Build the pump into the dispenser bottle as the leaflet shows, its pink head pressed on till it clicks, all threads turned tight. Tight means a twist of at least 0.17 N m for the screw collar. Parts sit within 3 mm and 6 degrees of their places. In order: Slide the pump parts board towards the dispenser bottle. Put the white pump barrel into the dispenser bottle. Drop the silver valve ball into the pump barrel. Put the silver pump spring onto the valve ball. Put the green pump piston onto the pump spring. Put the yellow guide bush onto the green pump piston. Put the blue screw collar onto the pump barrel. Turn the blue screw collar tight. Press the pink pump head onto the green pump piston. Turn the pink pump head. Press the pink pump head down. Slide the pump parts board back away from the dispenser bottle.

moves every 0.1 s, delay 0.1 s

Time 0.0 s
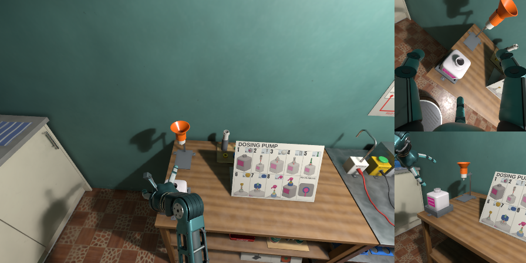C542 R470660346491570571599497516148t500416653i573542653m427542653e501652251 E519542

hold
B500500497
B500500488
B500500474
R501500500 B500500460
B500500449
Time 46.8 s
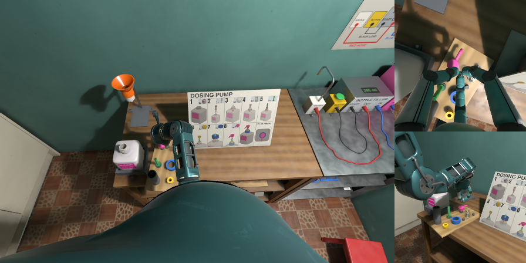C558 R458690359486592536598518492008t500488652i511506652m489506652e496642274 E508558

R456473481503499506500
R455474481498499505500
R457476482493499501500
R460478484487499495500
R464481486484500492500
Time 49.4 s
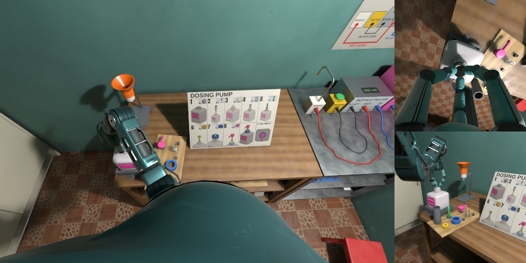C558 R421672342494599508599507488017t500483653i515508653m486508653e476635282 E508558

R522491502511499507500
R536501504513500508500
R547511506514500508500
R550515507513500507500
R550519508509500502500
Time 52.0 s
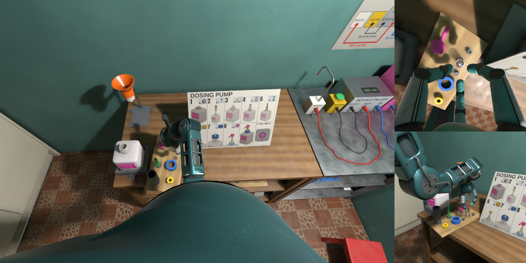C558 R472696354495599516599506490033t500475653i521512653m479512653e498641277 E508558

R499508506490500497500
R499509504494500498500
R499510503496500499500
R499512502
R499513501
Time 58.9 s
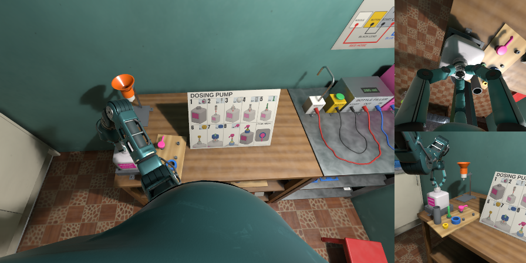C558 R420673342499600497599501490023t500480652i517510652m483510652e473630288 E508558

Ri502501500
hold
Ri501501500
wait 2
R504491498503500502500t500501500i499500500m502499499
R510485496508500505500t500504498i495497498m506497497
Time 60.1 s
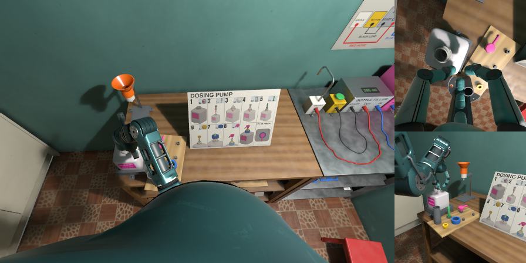C558 R437672337486597520598516491019t500482651i515509651m485509651e487642271 E508558

R542520486509501503500t500499501i502501501m498501501
R533519489507501501500t500498501i502501501m498501501
R524517492505501500500
R514514495503500500500m498501501
R507511498
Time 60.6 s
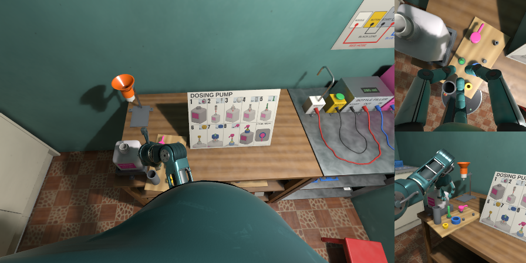C558 R454682331482593533597521492022t500481652i517510652m484509652e499647250 E508558

R502507500
hold
hold
hold
hold
R497508506499499499500
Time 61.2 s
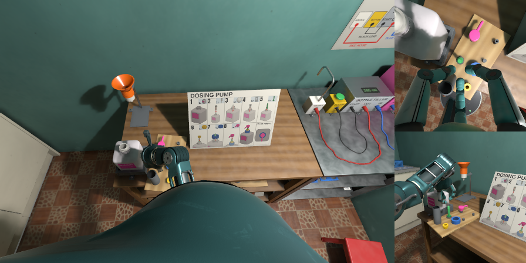C558 R455684331482593533597521492023t500480652i517510652m483510652e500647248 E508558

R493516512498498498500
R492519514498498498500
R493518512
R496517507499499499500
R498515502
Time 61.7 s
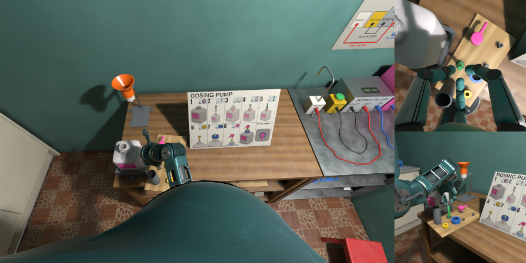C558 R453691336484594531598519494023t500480652i517510652m483510652e498647254 E508558

R499514500
R500514500
R500513500
R500510501
R500506500
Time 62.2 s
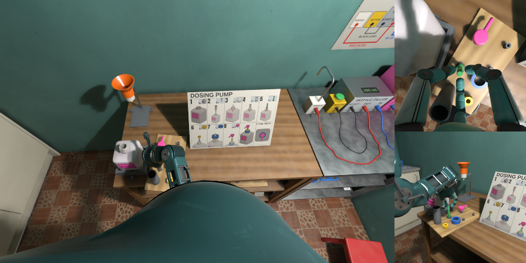C558 R452699337484594530598518495023t500480652i517510652m483510652e498646255 E508558

hold
hold
hold
hold
Rt500505500i496498500m504498500
hold
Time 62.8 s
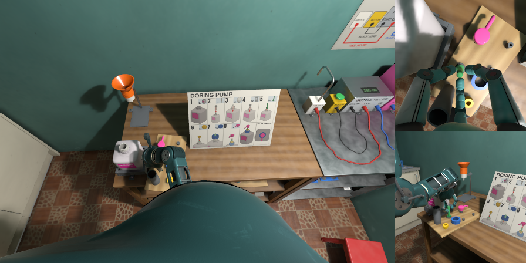C558 R452700337484594530598518495023t500481652i517510652m483510652e498646255 E508558

Rt500505500i496498500m504498500
Rt500505500i496497500m504498500
Rt500505500i496498500m504498500
Rt500505500i495497500m504498500
Rt500502498i496498498m503498498
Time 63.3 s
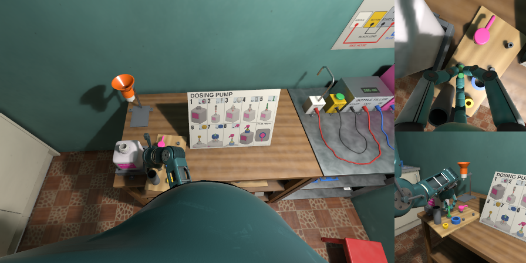C558 R452700337484594530598518495011t500488653i512507653m488507653e498646255 E508558

Rt500506496i491495494m508495495
Rt500510494i486492491m513493492
Rt500511494m513493492
Rt500510495
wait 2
R500490501
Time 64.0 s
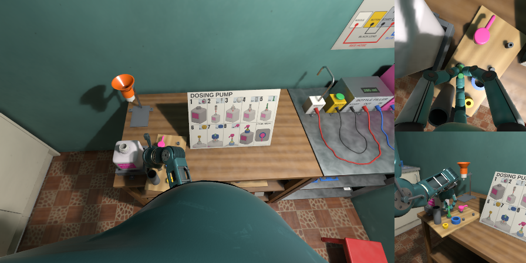C558 R452700336484594530598518495008t500489652i511506652m489506652e498646255 E508558

R500478501
R499463501500499500500
R497454500499498499500
R492448501497497499500
R486448503496497498500
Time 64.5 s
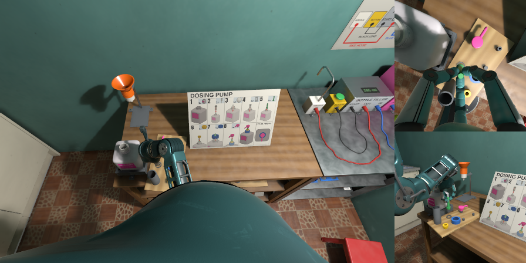C558 R451684337484594529598518496008t500489652i511506652m489506652e497646257 E508558

R479449505496497498500
R473451505496496498500
R468454506496496498500
R464459507497496498500
R460472507498494499500
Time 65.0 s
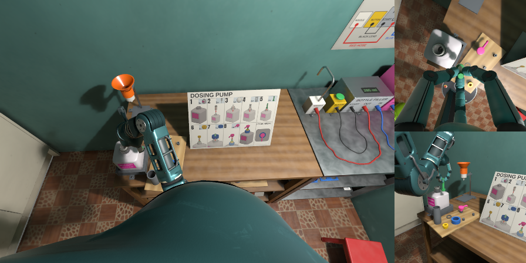C558 R439659339486597522599514501008t500489652i511506652m489506652e489641273 E508558

R459486507500491500500
R465499506501492501500
R473506504501494501500
R484509502
R494509501
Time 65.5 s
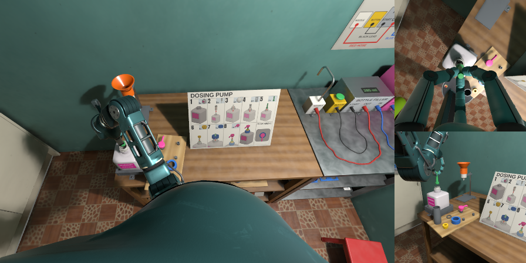C558 R421656342484597520598514513008t500489652i511506652m489506652e478635283 E508558

R499506501
hold
R500500500
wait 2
R501504499502500500500
R501507498503500500500
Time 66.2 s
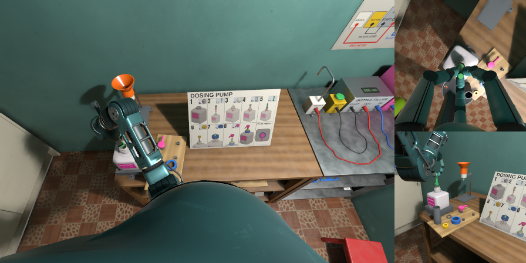C558 R420658342483597520598514513008t500489652i511506652m489506652e478635283 E508558

R501511498503500500500
R501513499
R501515500
R500514500
R500513501
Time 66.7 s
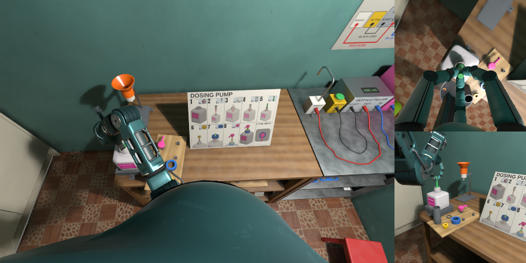C558 R421663342483596523598514513008t500489652i511506652m489506652e480637279 E508558

R500511500
R500507500
hold
hold
hold
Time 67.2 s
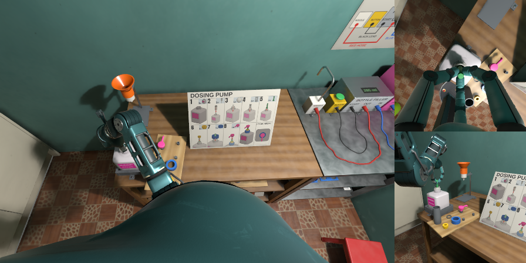C558 R421668342483596523598514514008t500489652i511506652m489506652e480638278 E508558

Rt500505498i493496496m506496497
Rt500501500i499500500m501500500
Rt500499500i501500500m499500500
Rt500498500i501501500m499501500
Rt500498499i502501499m498501499
Rt500498499i502501499m498501499
Rt500497500i503502500m497502500
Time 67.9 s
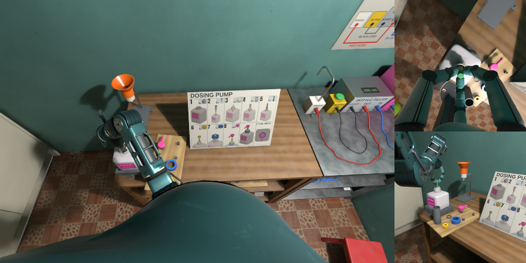C558 R421668342483596523598514513013t500486652i513508652m487507652e480638278 E508558

Rt500497500
Rt500497501
hold
hold
R501487500500501501500t500494500i505503500m495503500
R503477498500502502500t500491500i508505500m492505501
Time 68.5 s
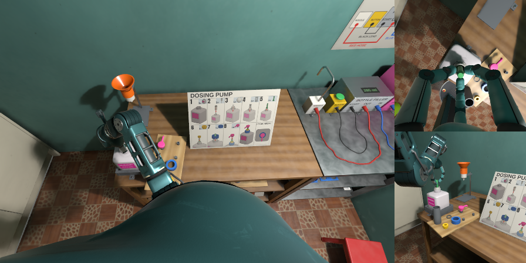C558 R421668342483596523598514513020t500482653i516509652m485509652e480638278 E508558

R514481492501507504500i507504500
R527497485501511505500
R537511479501513506500m498501500
R540520477501513506500
R541526476499514505500
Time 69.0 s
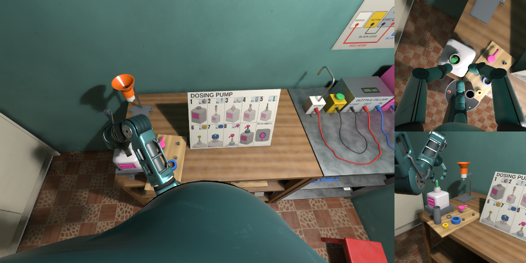C558 R430663337480594527598521501038t500473653i524514652m477513653e487642270 E508558

R540527477496515502500
R540528478493515499500
R539528479492516498500
R538529479492516498500
R537529479493515498500
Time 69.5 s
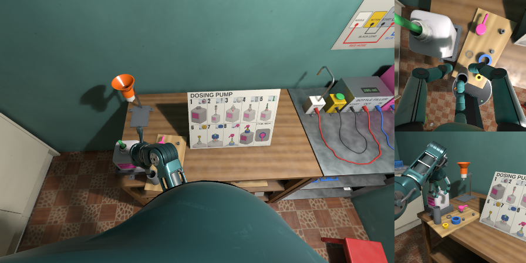C558 R451677325484595525594523474038t500473653i524514652m476514653e500647248 E508558

R535527481494513498500
R531525483494512498500
R524522487495510498500
R517519491497507498500
R509515495
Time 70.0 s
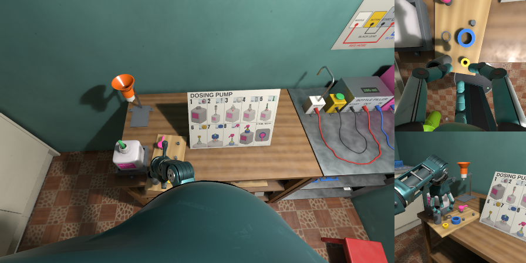C558 R467690316491598517585517451038t500473653i524514652m476514653e504646234 E508558

R504511498
R501505500500501500500
hold
R500500500
hold
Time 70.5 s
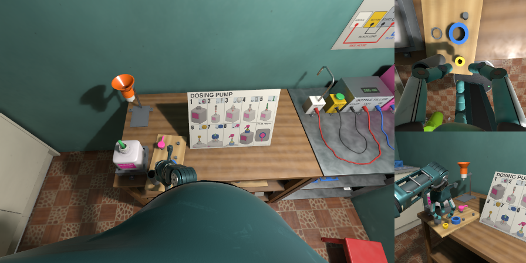C558 R470695314492598516584515447038t500473653i524514652m476514653e504646231 E508558

hold
R499505502497501499500
R498512503494504498500
R497517505492506496500
R496519506492507496500
R497517506492506497500
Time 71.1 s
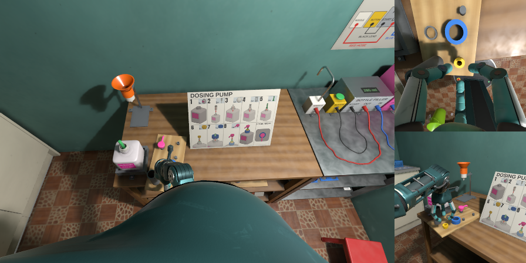C558 R469700315497600508581507442038t500473653i524514652m476514653e503646236 E508558

R498515504493505498500
R499513502496504498500
R499513501
R500513501
R500513500500500500500
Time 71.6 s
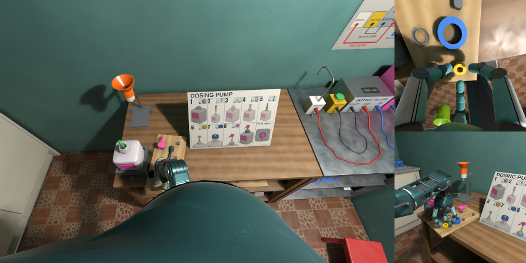C558 R468707317500600500577500436038t500473653i524514652m476514653e502647242 E508558

R500511500
R500509500
R500505500
R500502500
hold
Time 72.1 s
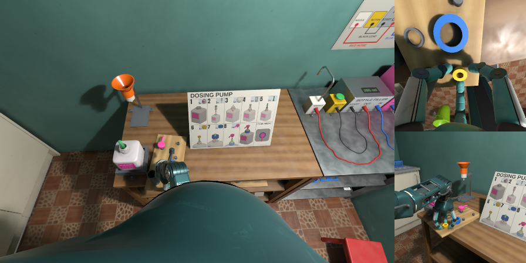C558 R468712317500600500577500436038t500473653i524514652m476514653e501647243 E508558

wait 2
Rt500505500i496498500m505497500
hold
Rt500505500i496498500m505497500
Rt500505500i496498500m505497500
Rt500505500i496498500m505497500
Rt500501499i499499499m502499499
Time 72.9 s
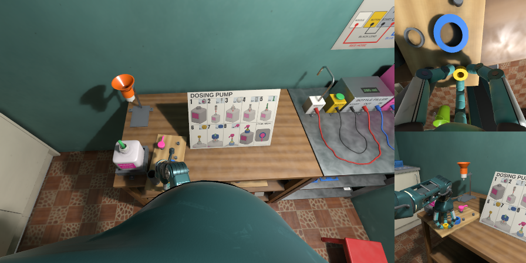C558 R468712317500600500577500436027t500479653i520511653m482511653e501647243 E508558

Rt500506497i493496496m508495495
Rt500511495i487492493m514492492
Rt500514494i484491492m517490491
Rt500513494
hold
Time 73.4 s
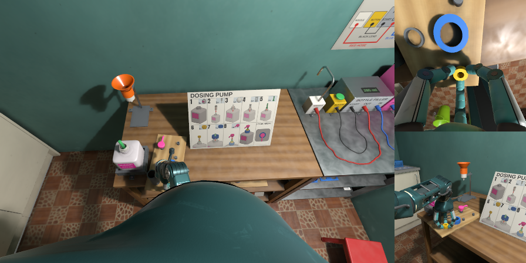C558 R468712317500600500577500436024t500480652i518511652m483510652e501647243 E508558

hold
R500490500
R500478500
R497465501503499502500
R493457503507499504500
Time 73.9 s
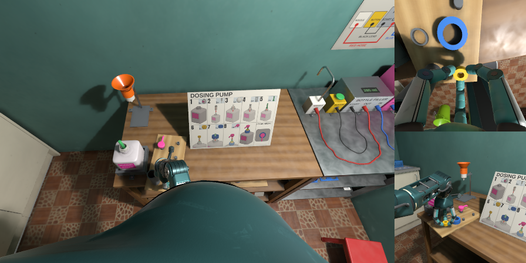C558 R468706317500600501577500436024t500480652i518511652m483510652e502647242 E508558

R485454507509498506500
R477455511510498506500
R471457515510497506500
R468458516510498506500
R467460517509498506500
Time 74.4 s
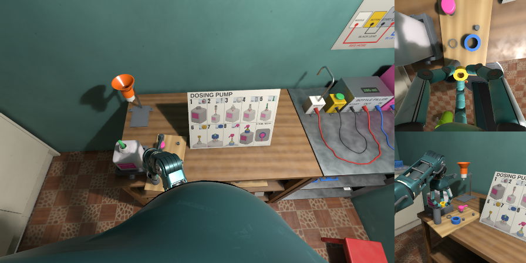C558 R458683322490598517578518440024t500480652i518511652m483510652e502647242 E508558

R466461517508497506500
R464464519507496506500
R463466520505496505500
R464473519500497501500
R466478518495497497500
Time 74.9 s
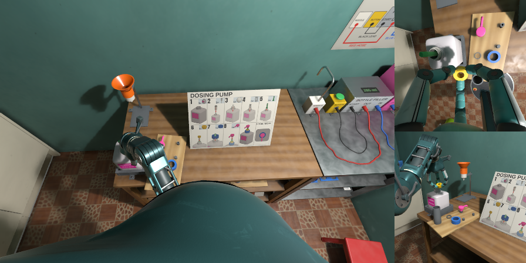C558 R439665332480594528579532448024t500480652i518511652m483510652e495646254 E508558

R469484517490497493500
R472486517487497490500
R474489515487497490500
R477491513488498491500
R482496509490499492500
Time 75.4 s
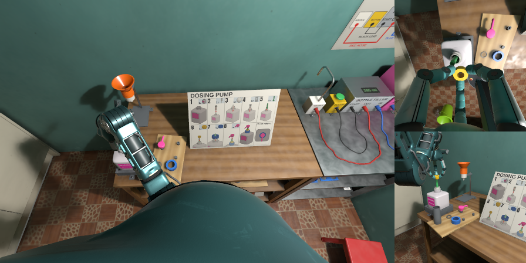C558 R425658340493599509585511448024t500480652i518511652m483510652e478637277 E508558

R488500506493499494500
R493504503
R497506502
hold
R500502500
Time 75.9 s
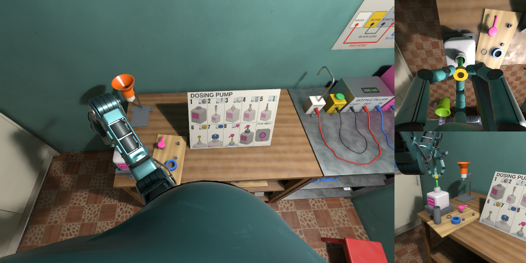C558 R420659342500600500586500448024t500480652i518511652m483510652e471631286 E508558

hold
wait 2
R500504500
R500508500501500501500
R501512500
R501512500
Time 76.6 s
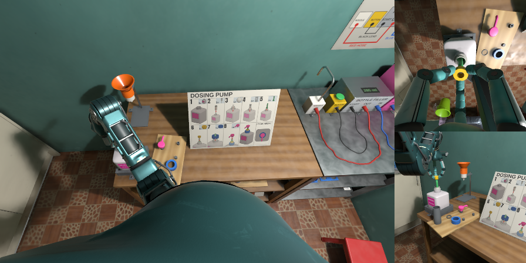C558 R420660342499600501586501448024t500480652i518511652m483510652e471631285 E508558

R500514500
R500516500
R500518499
R500518499
R500515499
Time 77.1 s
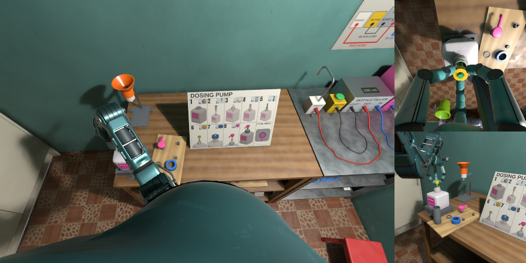C558 R420668342499600501586501448024t500480652i518511652m483510652e473633282 E508558

R500511499
R500508500
R500507500
R500504500
R501502500
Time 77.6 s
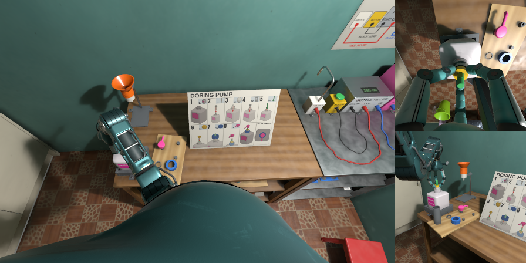C558 R420674342499600501586501448024t500480652i518511652m483510652e474634281 E508558

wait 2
Rt500509496i488493495m512494494
Rt500503498i496498498m504498498
Rt500499500i501500500m499500500
Rt500499500i501501500
Rt500499500i501501500m499501500
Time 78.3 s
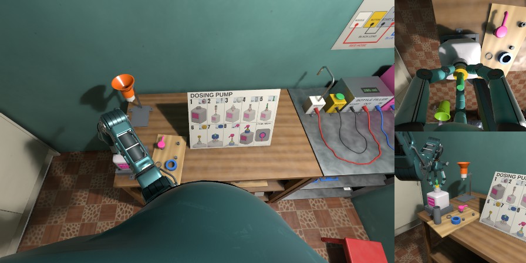C558 R420674342499600501586502448027t500479652i520511652m482510652e474635281 E508558

Rt500498500i502501500m498501500
Rt500497500i503502500m497502500
Rt500497500
Ri501500500m497501500
Rt500498500
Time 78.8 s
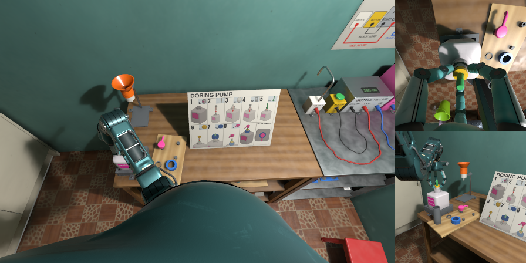C558 R420674342499600501586502448034t500475652i523513652m478512652e474635281 E508558

Rt500499500
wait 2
R500486500t500494500i505503500m495503500
R500472500t500489500i510506500m490506500
R500462500502497501500t500489500i510506500m490506500
R502461499503493501500t500493500
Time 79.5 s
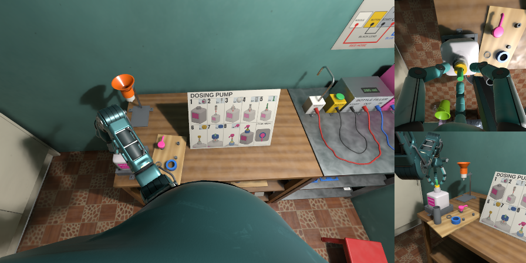C558 R420667342499600502586502449050t500466652i528516652m471517652e473634282 E508558

R506469498506489501500
R512481498508485501500
R519495496508483501500
R524504495508483502500
R527510494509483502500
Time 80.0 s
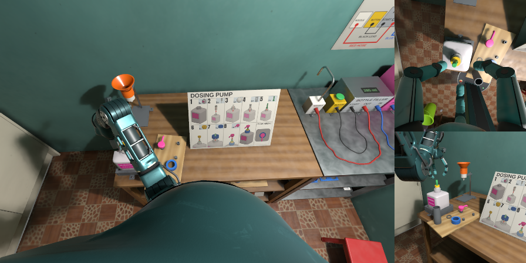C558 R426657341495599513595509471060t500461653i533519652m467519652e476635282 E508558

R529513494509483502500
R529515494509484502500
R528516495508484502500
R527518495507483500500
R527520495505483498500
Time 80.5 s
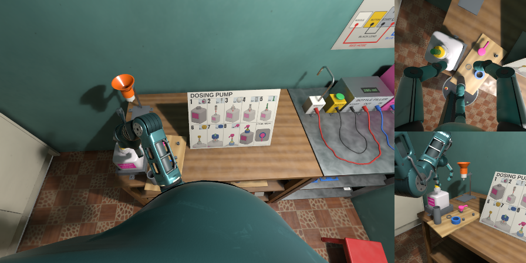C558 R440663338485595526599515502060t500461653i533519652m467519652e488642271 E508558

R528523495502483496500
R528525495499482494500
R528527496498482492500
R528528496498482492500
R528529496498483492500
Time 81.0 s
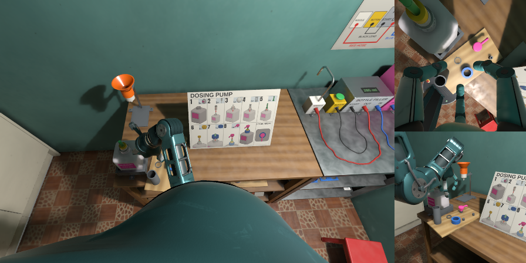C558 R454676336486596523594506533060t500461653i533519652m467519652e494644268 E508558

R526528495498483492500
R524526496499484492500
R521524497499485493500
R516522497499488494500
R511518498499491495500
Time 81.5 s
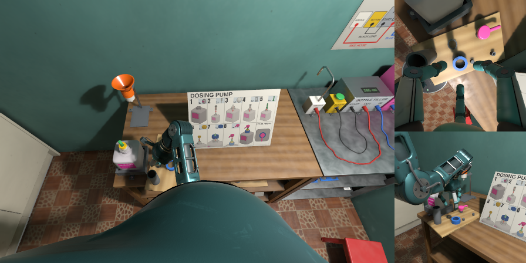C558 R467690333492598517581496558060t500461653i533519652m467519652e496644269 E508558

R506514499
R503510500
hold
R501502499
hold
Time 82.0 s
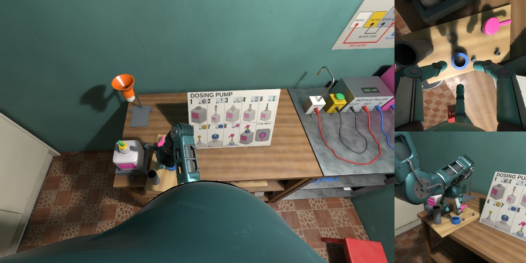C558 R469695333494598516578494563060t500461653i533519652m467519652e497643270 E508558

R500500500
hold
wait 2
R499508503496500499500
R498516506492500497500
R497521508490500496500
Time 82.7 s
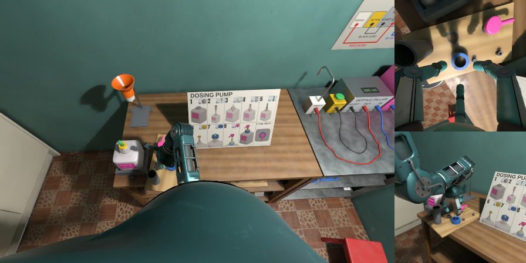C558 R469697334495599513578496563060t500461653i533519652m467519652e496643271 E508558

R497522507490500497500
R498519505493500498500
R499516503496500499500
R500514501498500499500
R500514500
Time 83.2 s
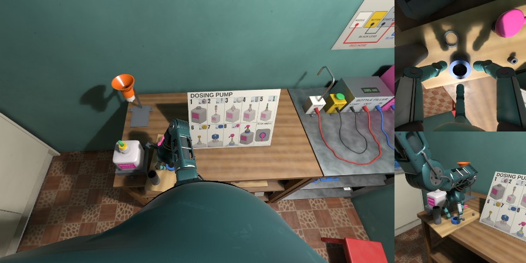C558 R468707335500600500578500563060t500461653i533519652m467519652e494638282 E508558

R500513500
R500511501
R500506500
hold
hold
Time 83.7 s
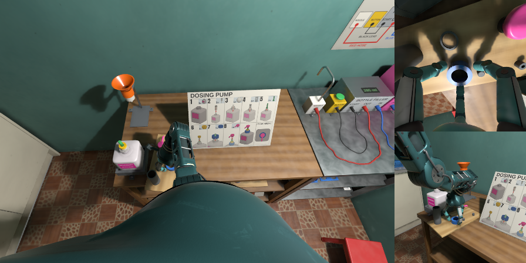C558 R468712336500600500578500563060t500461653i533519652m467519652e493637284 E508558

R500500500
hold
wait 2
Rt500505500i496498500m504498500
hold
Rt500505500m504498500
